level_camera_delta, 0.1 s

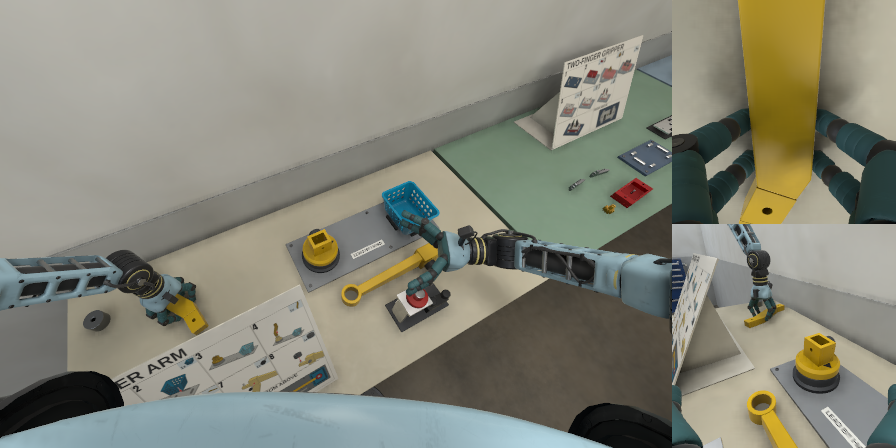R 151 563 292, -99 11 5, 5 0 100, 112, tips 18 -86 119, 19 88 118, -19 87 118, -19 -87 118. L -413 744 227, 0 100 0, 44 0 90, 37, tips 19 26 130, 19 -28 131, -19 -27 131, -19 27 131. Base. Head 3 57. Camera 764, 0 84 54, 100 0 0

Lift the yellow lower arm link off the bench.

R500500500500500500500t500499499i500500500m500501499r500498498 L500494500500500500485t500479492i500534485m500534486r500467486 B500500500
